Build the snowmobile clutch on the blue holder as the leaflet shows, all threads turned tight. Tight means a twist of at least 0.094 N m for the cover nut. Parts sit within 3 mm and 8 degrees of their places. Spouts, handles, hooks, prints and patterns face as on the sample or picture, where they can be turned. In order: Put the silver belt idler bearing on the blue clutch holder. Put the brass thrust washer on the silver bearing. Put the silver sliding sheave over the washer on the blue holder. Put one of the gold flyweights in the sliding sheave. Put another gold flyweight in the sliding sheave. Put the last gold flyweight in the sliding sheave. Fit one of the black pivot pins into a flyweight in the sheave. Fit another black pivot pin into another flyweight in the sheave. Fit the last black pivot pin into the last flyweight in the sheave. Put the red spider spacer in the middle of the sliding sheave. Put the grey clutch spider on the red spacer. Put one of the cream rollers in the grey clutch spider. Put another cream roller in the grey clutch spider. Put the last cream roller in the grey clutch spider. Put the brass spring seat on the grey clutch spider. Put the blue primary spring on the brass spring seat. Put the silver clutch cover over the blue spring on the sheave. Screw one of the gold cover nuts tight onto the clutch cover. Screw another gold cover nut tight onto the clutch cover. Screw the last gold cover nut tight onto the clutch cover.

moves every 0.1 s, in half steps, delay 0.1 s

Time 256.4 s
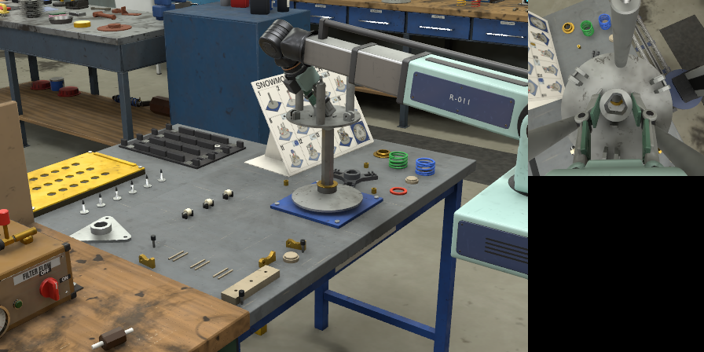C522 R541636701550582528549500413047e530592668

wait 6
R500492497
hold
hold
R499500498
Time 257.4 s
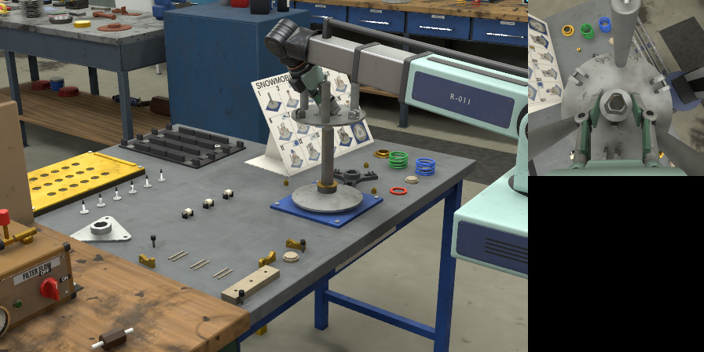C522 R543636703550582527549499413047e533592671

R499508498
R499516498
R499520498
R500522497
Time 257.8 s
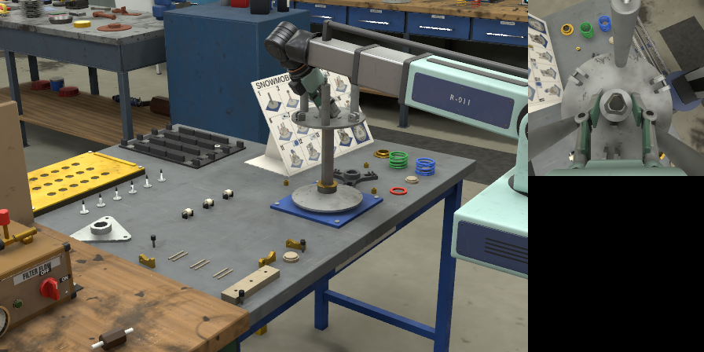C522 R543638703550582527549499413047e533593671

R499526498
R499540498
R499558498
R500580497
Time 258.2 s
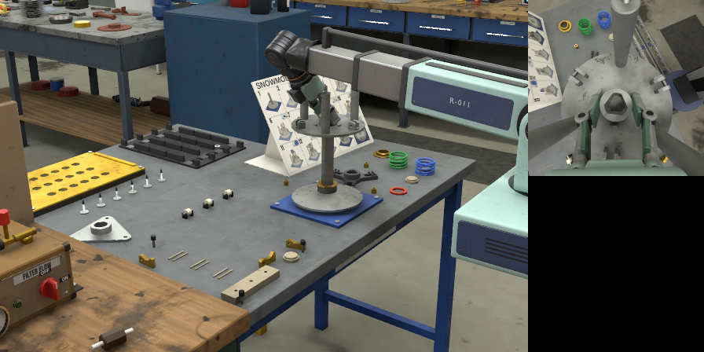C522 R543644703550582527549499413047e533598671

R500596497
R500604497
R499606498
R499602498
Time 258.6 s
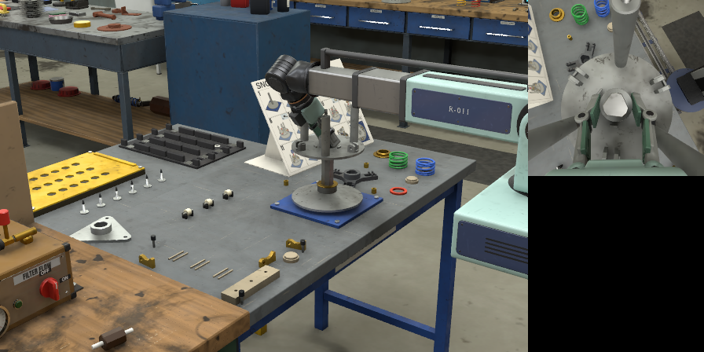C522 R543660703550582527549499413047e533610671

R499590498
R499570498
R500546497
R500530497
